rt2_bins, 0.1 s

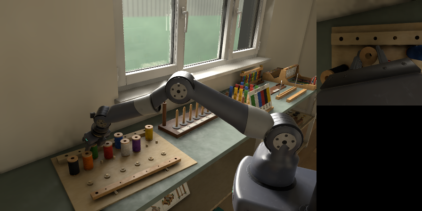R 804 77 57, 49 -13 -86, -26 -97 0, 41. Base. Camera 160 793 649, 37 -85 -38, -91 -40 1

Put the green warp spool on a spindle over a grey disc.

0 128 128 131 128 128 128 183 128 128 128
